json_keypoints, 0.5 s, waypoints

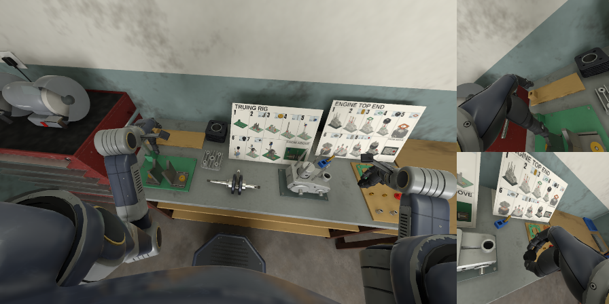R 389 -471 202, 0 0 -100, 79 -61 0, 21, tips 15 27 124, 24 63 125, 6 64 125, -10 43 56, -22 42 51. L 463 336 257, 22 7 -97, -94 -25 -23, 96, tips 15 12 123, 23 -102 126, 6 -106 125, -10 -40 66, -21 -39 60. Base. Camera 104 9 730, 56 6 -82, 11 -99 0
{"right": {"points": [389.1, -470.7, 321.7, 372.8, -458.6, 201.7, 405.5, -483.7, 201.8], "thumb": [14.9, 27.2, 124.3], "index": [24.0, 62.9, 125.1], "middle": [6.0, 64.1, 125.3], "ring": [-10.0, 43.4, 56.1], "little": [-21.8, 42.2, 50.7]}, "left": {"points": [436.6, 328.0, 374.2, 408.5, 321.5, 244.1, 517.7, 350.3, 270.8], "thumb": [15.0, 12.5, 122.9], "index": [23.0, -101.8, 125.5], "middle": [6.3, -106.1, 125.5], "ring": [-9.8, -40.2, 66.3], "little": [-21.1, -39.0, 59.7]}, "base": [0.0, 0.0, 0.000]}

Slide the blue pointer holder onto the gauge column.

{"right": {"points": [389.1, -472.0, 321.2, 378.7, -464.1, 201.2, 399.8, -480.3, 201.3], "thumb": [16.2, 42.2, 120.4], "index": [23.0, 57.1, 123.3], "middle": [5.8, 55.3, 121.6], "ring": [-10.1, 43.6, 56.1], "little": [-21.2, 41.4, 51.4]}, "left": {"points": [436.7, 326.6, 374.5, 408.6, 320.5, 244.4, 517.7, 349.2, 271.2], "thumb": [15.1, 12.5, 122.9], "index": [23.4, -105.8, 124.0], "middle": [6.5, -105.9, 125.9], "ring": [-9.9, -40.3, 65.6], "little": [-21.5, -39.3, 59.4]}, "base": [0.9, -128.9, 0.000]}
